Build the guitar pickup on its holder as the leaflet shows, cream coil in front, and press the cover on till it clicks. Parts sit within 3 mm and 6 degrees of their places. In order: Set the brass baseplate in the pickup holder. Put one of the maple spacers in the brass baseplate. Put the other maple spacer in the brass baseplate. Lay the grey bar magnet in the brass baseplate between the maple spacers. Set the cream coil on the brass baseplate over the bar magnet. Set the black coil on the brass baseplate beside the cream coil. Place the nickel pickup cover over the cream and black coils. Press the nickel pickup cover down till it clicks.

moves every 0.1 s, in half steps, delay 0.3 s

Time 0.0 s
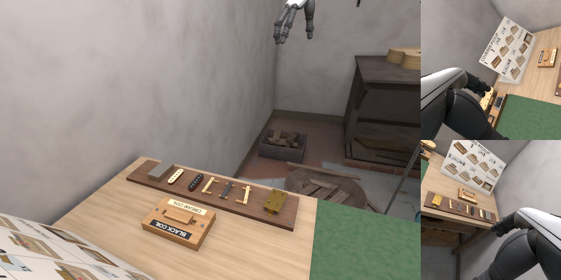C529 R563518432500600500413500451096t515488623i521606624m504606625e629429482 L586498319500600500587500549096t515512623i521394624m504394625e654465275

hold
B501497504
B505490514
B509480527
B514470540
B518462551
B522456560
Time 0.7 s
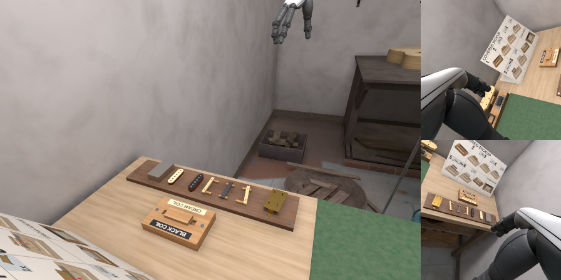C529 R557518429500600500415500448096t515488623i521606624m504606625e621429482 L586498317500600500585500552096t515512623i521394624m504394625e655465276

B524452567
B526449571
B527447573
B527448572
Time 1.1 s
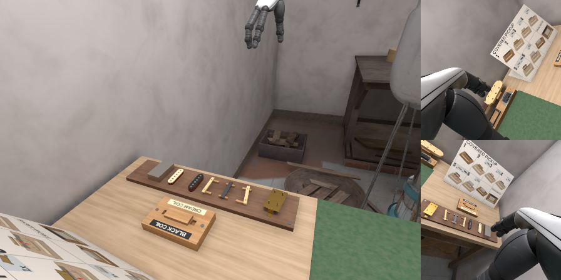C529 R532518416500600500426500433096t515488623i521606624m504606625e586429480 L581498311500600500574500567096t515512623i521394624m504394625e656465283

B525451569
B523455563
B520461554
B515468543
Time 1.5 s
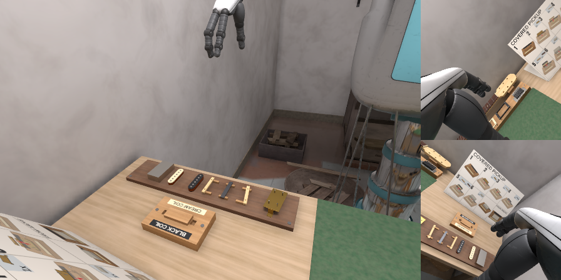C529 R506518394500600500442500418096t515488623i521606624m504606625e544429468 L576498302500600500558500582096t515512623i521394624m504394625e656465291

B510477532
B506486519
hold
hold
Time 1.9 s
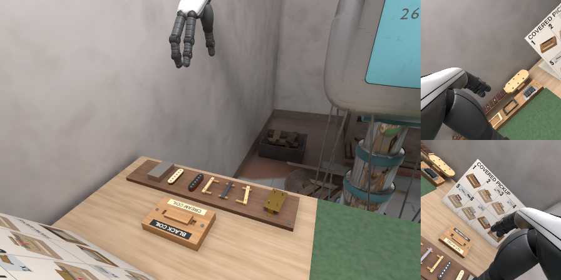C529 R492519377501600500454500411096t515488623i521606624m504606625e520429455 L574499296500600500546500589096t515512623i521394624m504394625e655465297

hold
hold
hold
hold
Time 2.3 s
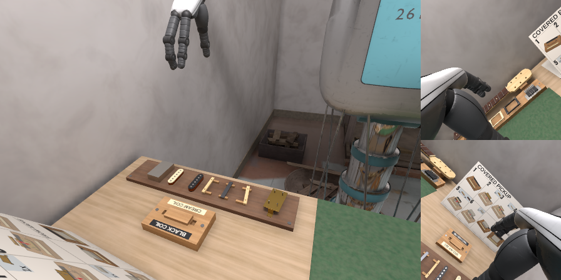C529 R492518375500600500455500411096t515488623i521606624m504606625e518429454 L575498295500600500545500589096t515512623i521394624m504394625e655465297

hold
hold
Rm500497500
Ri498500500m500480498
Ri496500500m500453483
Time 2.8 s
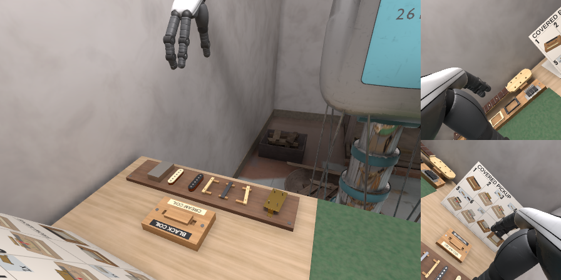C529 R491518376500600500455500411096t515488623i521606624m504606625e518429454 L575498295500600500545500589096t515512623i521394624m504394625e655465297

Ri495500500m502445459
Rm502463455
Ri498500500m502486469
hold
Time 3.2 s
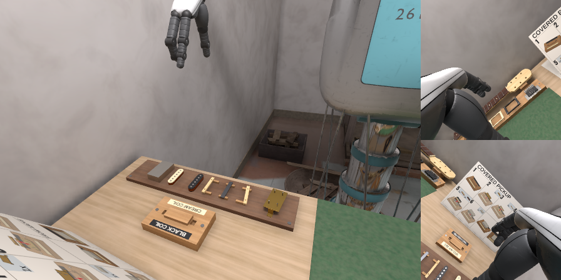C529 R491518375500600500455500411079t515488623i517606624m504557606e518429454 L575498295500600500545500589096t515512623i521394624m504394625e655465297

Rm500499496
hold
R500502500
R502508501
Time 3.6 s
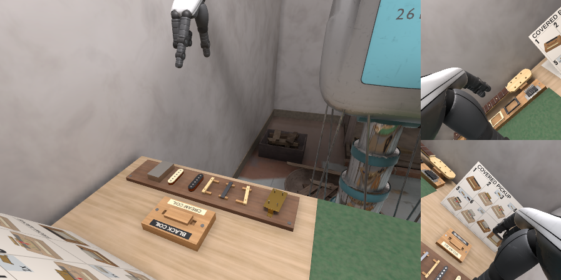C529 R491518375500600500455500411072t515488623i516605624m506543575e518429454 L575498295500600500545500589096t515512623i521394624m504394625e655465297

R504516499502496499500e487514501
R507526498505494497500e477524500
R510536494505492497500e469536498
R512546495507492498500e465546499
R514554493507490498500e461556498
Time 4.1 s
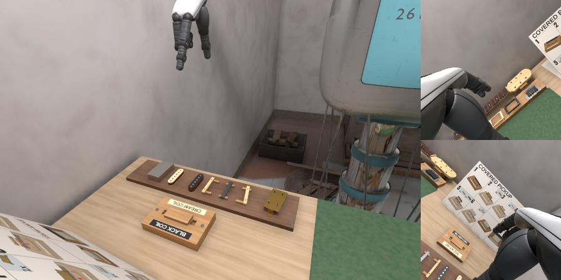C529 R492520376501600500456501410072t515488623i516606624m506543575e517430455 L575498295500600500545500589096t515512623i521394624m504394625e655465297

R519560490507488498500e458568495
R522566487507488498500e457574497
R524572486505490497500e459590491
R527574482504490499500e463598492
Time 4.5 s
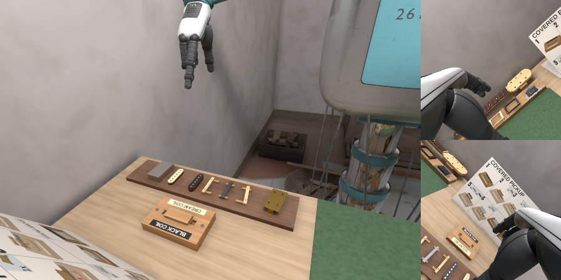C529 R495531374503600506463506407072t515488623i515606624m506543575e507443454 L575498295500600500545500589096t515512623i521394624m504394625e655465297

R533576477504490501500
R536576474501492502500
R539574471499496502500
R542570467497498503500
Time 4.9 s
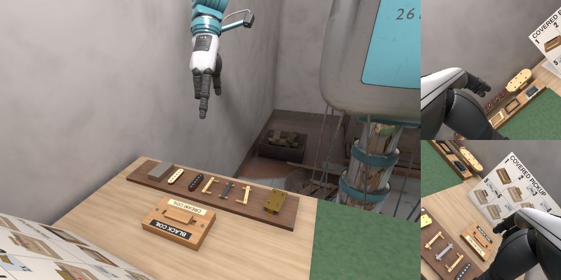C529 R500546371504599510471511405072t515488623i515606624m506543575e499464453 L575498295500600500545500589096t515512623i521394624m504394625e655465297

R544566466495500503500
R546560465495504505500
R548554465495508505500e527616484
R548546465493510502500e539614485
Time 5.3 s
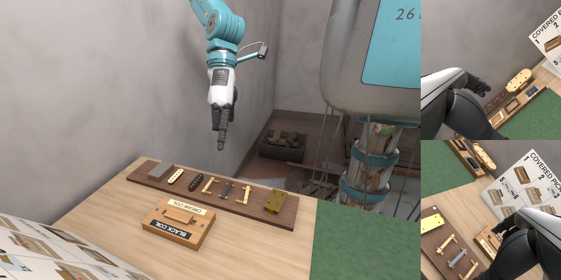C529 R508562364502600509474510404072t515488623i515606624m506543575e498490450 L575498295500600500545500589096t515512623i521394624m504394625e655465297

R545542468493512502500e547606485
R545536470493514502500e552594484
R542530474493516502500e554584483
R539524477496518501500e556574484
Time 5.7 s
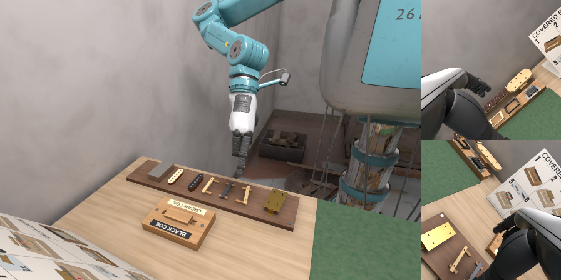C529 R518573357500600505468505405072t515488623i515606624m506543575e505513446 L575498295500600500545500589096t515512623i521394624m504394625e655465297

R536518480498518501500e555566485
R533514486498516499500e551554486
R528512489498514499500e544544489
R521508491498512499500e537534491
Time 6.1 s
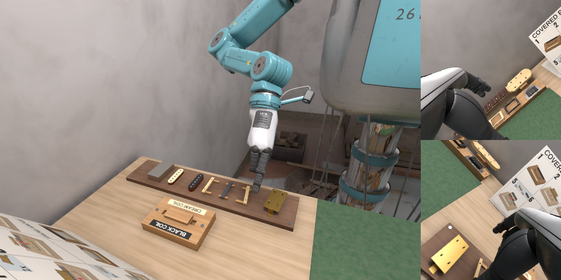C529 R526578352500600502458501409072t515488623i515606624m506543575e514526443 L575498295500600500545500589096t515512623i521394624m504394625e655465297

R516504494498508499500e531524493
R511504497500506500500
R507502498500504500500
hold
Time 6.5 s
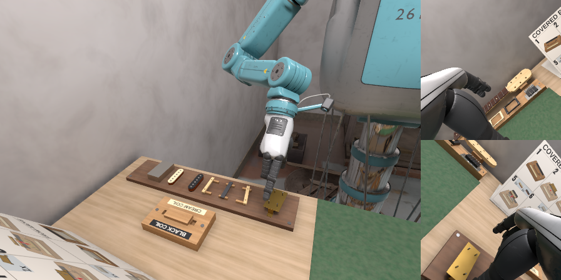C529 R532581349500600500448500414072t515488623i515606624m506543575e523536440 L575498295500600500545500589096t515512623i521394624m504394625e655465297

hold
R500508500t500501500i500499500
R499518502t500506502i500494502
R499530502t500509501i500491501
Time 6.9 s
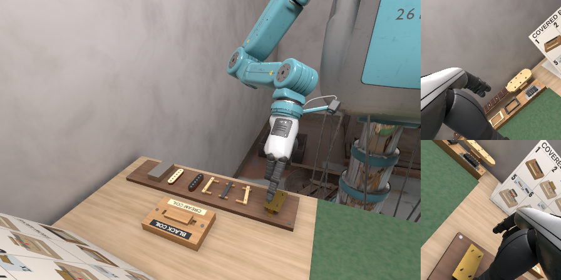C529 R533581348500600500446500416072t515488623i515606624m506543575e526538440 L575498295500600500545500589096t515512623i521394624m504394625e655465297

R498540501t500508501i500492501
R498546499i500495500
R498544499t500503500i500497500
R499534502499498502500t500512501i500487501m500500498
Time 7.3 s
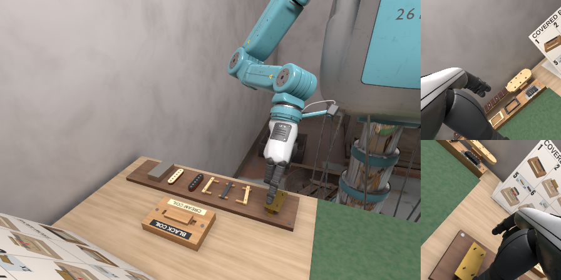C529 R533585348500600500446500416063t515493624i516599626m506543575e527539440 L575498295500600500545500589096t515512623i521394624m504394625e655465297

R499522502t500502500i500497500m500501500
R500510500t500498499i500504499
R500504500t500495499m500500501
hold
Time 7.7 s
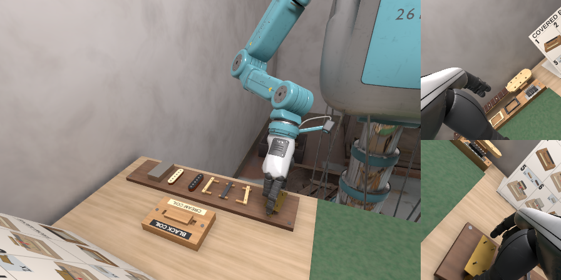C529 R533594348499600500446500416047t515504625i516588626m506543574e530540441 L575498295500600500545500589096t515512623i521394624m504394625e655465297

hold
Rt500506500i500493500
hold
Rt500506500i500493500
Rt500505500i500493500
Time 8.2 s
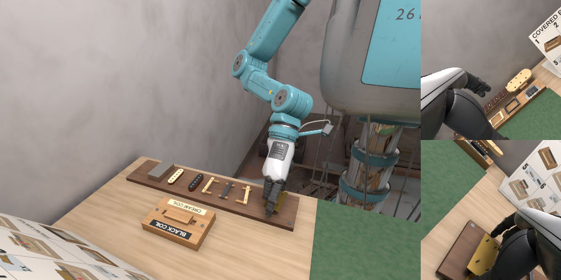C529 R533595348499600500447500415054t515500624i516594625m506544575e530540441 L575498295500600500545500589096t515512623i521394624m504394625e655465297

Rt500505500i500494500
Rt500504500
Rt500510500i500490500m500500497
Rt501516500i501485500
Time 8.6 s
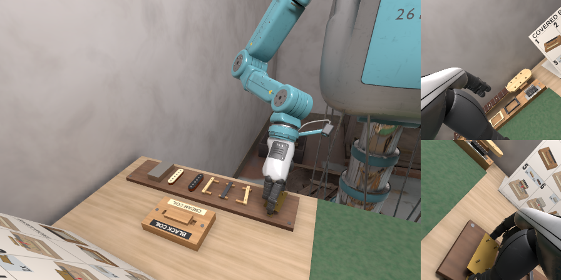C529 R533595348499600500447500415044t515506624i515585625m506544575e530540441 L575498295500600500545500589096t515512623i521394624m504394625e655465297

R500496500t501518499i501484499m500500497
R500488500t501518499i501483499m500500497
R498474499m500500497
R496460499500502500500m500500497
R488456497500510500500m500500497
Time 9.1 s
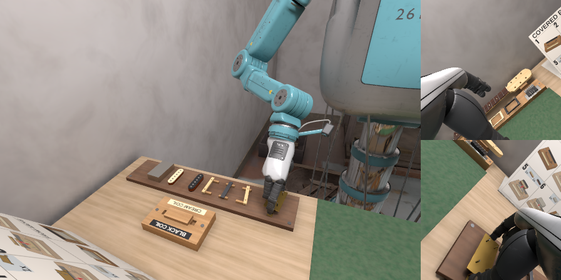C529 R533594348499600500447500415042t515507624i515584625m506544571e530540441 L575498295500600500545500589096t515512623i521394624m504394625e655465297

R472464495500522500500
R451476491501538498500m501500497
R429490488500554500500e511514466
R417498485500562500500m500500497
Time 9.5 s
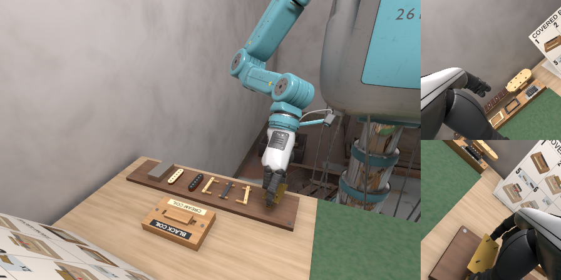C529 R532587348499600500444499417042t515507624i515585625m506544568e528539440 L575498295500600500545500589096t515512623i521394624m504394625e655465297

R413502484500566500500
R411502485501566502500
R411502485501568502500m500501499
R411500485499568502500
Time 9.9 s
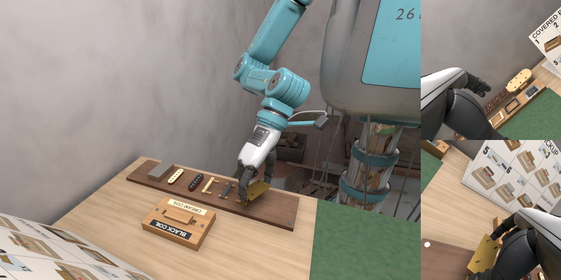C529 R516585346500600500415500447042t515507624i515585625m506544564e532543431 L575498295500600500545500589096t515512623i521394624m504394625e655465297

R411500483499568502500
R413502484501566502500
R415504484501564502500e486472410
R425508487499556502500
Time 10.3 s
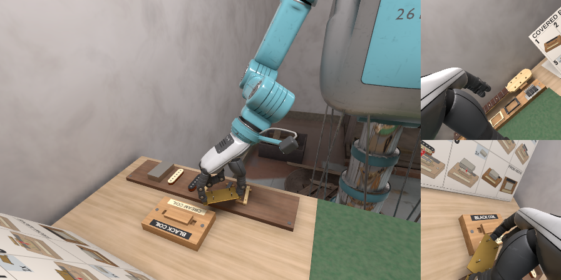C529 R497585343500600500400500494042t515507624i515585625m506545563e534544414 L575498295500600500545500589096t515512623i521394624m504394625e655465297

R442512491499542502500
R467516493499524502500
R486514496499510502500
R496510499
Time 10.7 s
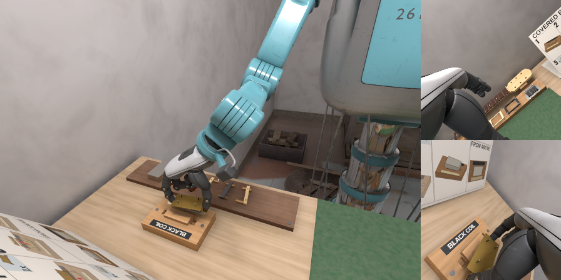C529 R480586340501600500407500537043t515507624i515585625m506545563e531538397 L575498295500600500545500589096t515512623i521394624m504394625e655465297

R500506500500500500500
R500502500
hold
hold
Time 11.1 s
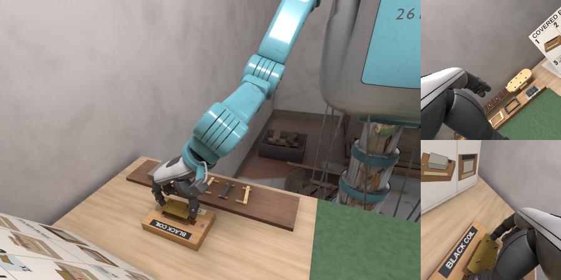C529 R477589339500600500410500544043t515507624i515585625m506545563e531537395 L575498295500600500545500589096t515512623i521394624m504394625e655465297

R498500501
R497502503501500502500
R497506503
R500508500
R501510498
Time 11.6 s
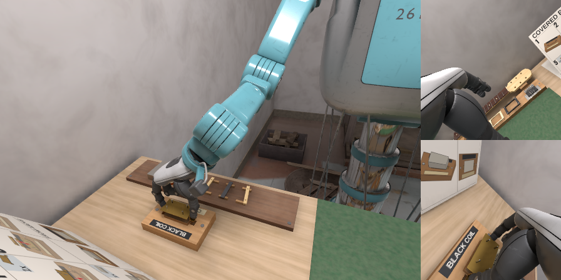C529 R477589339500600500410500544043t515507624i515585625m506545563e531537395 L575498295500600500545500589096t515512623i521394624m504394625e655465297

R501512498
R500512500
R500510500
R500506500
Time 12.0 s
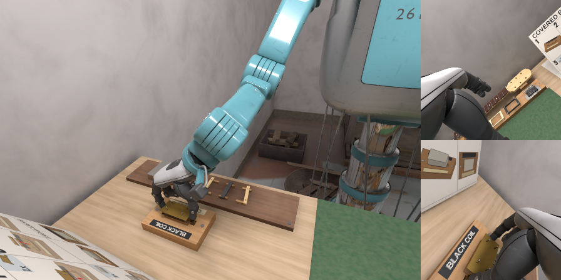C529 R477591340499600501410499544043t515507624i515585625m506545563e532537394 L575498295500600500545500589096t515512623i521394624m504394625e655465297

hold
R500504500
hold
hold
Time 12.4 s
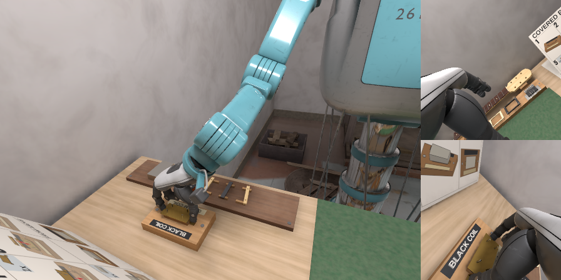C529 R477593340499600501410499544042t515507624i515585625m506545563e532537394 L575498295500600500545500589096t515512623i521394624m504394625e655465297

R500498500
R500496500
R500496500
R501498502t500517499
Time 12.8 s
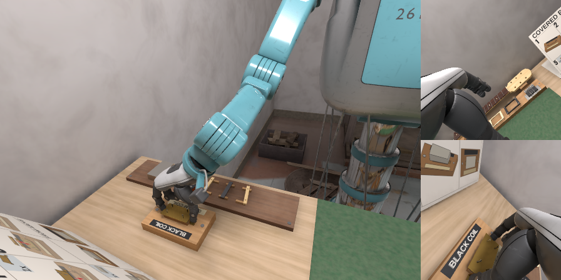C529 R477593340499600501410499544042t515507624i515585625m506545563e532537394 L575498295500600500545500589096t515512623i521394624m504394625e655465297

hold
hold
R500504500
R500506500
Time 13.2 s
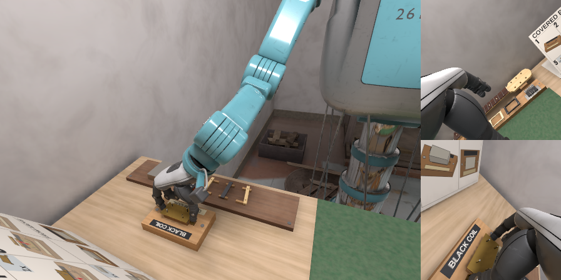C529 R477592340499600501410499544042t515507624i515585625m506545563e532537395 L575498295500600500545500589096t515512623i521394624m504394625e655465297

R501506498
hold
hold
hold
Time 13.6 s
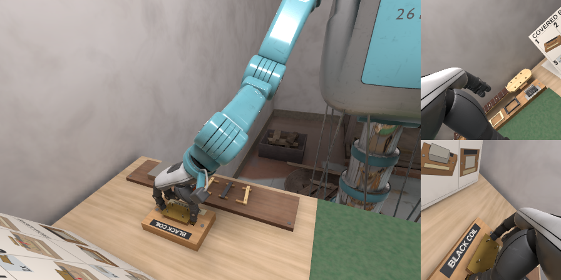C529 R477593340499600501410499544042t514507624i515585625m506545563e532537394 L575498295500600500545500589096t515512623i521394624m504394625e655465297

R502498501
R502494501
hold
R498498499500498500500
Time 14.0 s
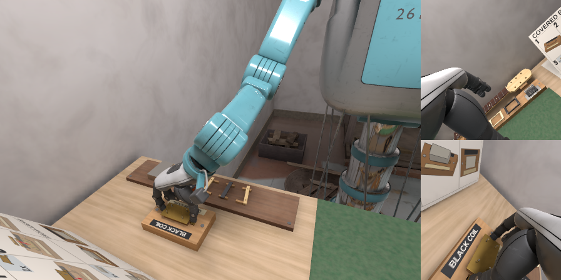C529 R477593340499600501410499544042t514507624i515585625m506545563e532537394 L575498295500600500545500589096t515512623i521394624m504394625e655465297

hold
hold
R501504498
R501508498
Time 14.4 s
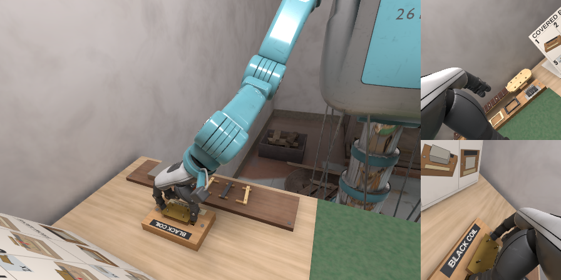C529 R477592340499600501410499543042t514507624i515585625m506545563e532537394 L575498295500600500545500589096t515512623i521394624m504394625e655465297

hold
hold
hold
R499504502t501509500i501491500
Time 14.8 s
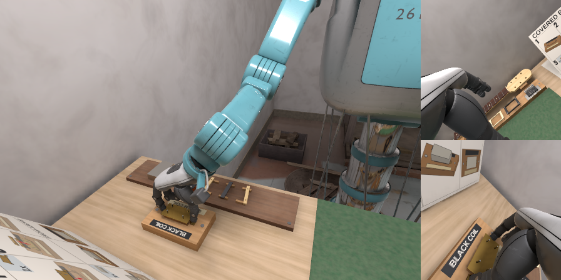C529 R477593339499600501410499543042t514507624i515585625m506545563e532537394 L575498295500600500545500589096t515512623i521394624m504394625e655465297

R499506502t501500500i500499500
R500506500t500499500i500501500
Rt500499500i500501500
Rt500498500i500502500
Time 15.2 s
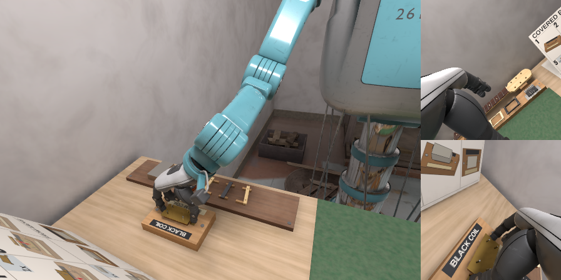C529 R477594340499600501410499543043t514507624i515585626m506545563e532537394 L575498295500600500545500589096t515512623i521394624m504394625e655465297

Rt500497500i500502500
Rt500493500i500507500m500499504
R500500500t500492500i500505500m500498507
R500492500t501493500m500498507
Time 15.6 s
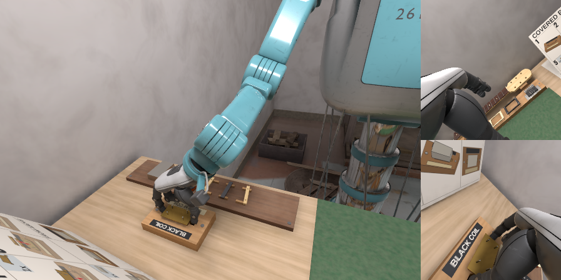C529 R477594339499600501410499543046t514505624i515588625m506545563e532537394 L575498295500600500545500589096t515512623i521394624m504394625e655465297

R500482500t501497500m500500506
R501468502500496500500t500502500m500501505
R504460507500490500500t500503500
R508466517500476500500
